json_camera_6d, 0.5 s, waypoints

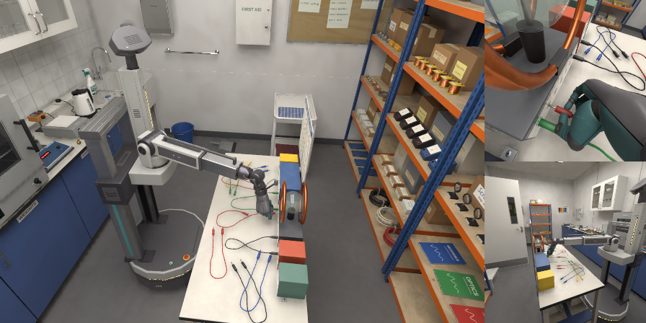R 159 282 1517, 41 57 71, -12 80 -58, 0, tips 19 36 104, 19 58 104, 7 32 71, -8 29 65, -17 31 57. Base. Camera 1152, 1 -81 -59
{"arm": {"position": [0.159, 0.282, 1.517], "rotation": [0.903, -0.156, -0.400, -0.119, 0.804, -0.582], "gripper": 0.000, "thumb": [0.019, 0.036, 0.104], "index": [0.019, 0.058, 0.104], "middle": [0.007, 0.032, 0.071], "ring": [-0.008, 0.029, 0.065], "little": [-0.017, 0.031, 0.057]}, "base": [0.000, 0.000, 0.000]}

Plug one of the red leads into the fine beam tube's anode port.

{"arm": {"position": [0.169, 0.282, 1.516], "rotation": [0.903, -0.156, -0.399, -0.118, 0.804, -0.582], "gripper": 0.000, "thumb": [0.020, 0.049, 0.097], "index": [0.022, 0.045, 0.095], "middle": [0.007, 0.032, 0.071], "ring": [-0.008, 0.029, 0.063], "little": [-0.016, 0.031, 0.059]}, "base": [0.000, 0.000, 0.000]}
